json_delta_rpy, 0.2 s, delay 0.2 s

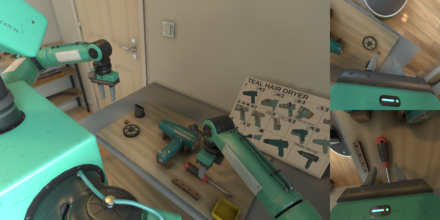R 475 -243 74, 0 5 -100, 100 0 -1, 50. L 435 246 209, -1 -1 -100, -35 94 0, 40. Base. Camera 39 -394 651, 64 51 -58, 63 -77 2

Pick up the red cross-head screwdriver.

{"right": {"position": {"x": 0.0, "y": -0.3, "z": -5.1}}}
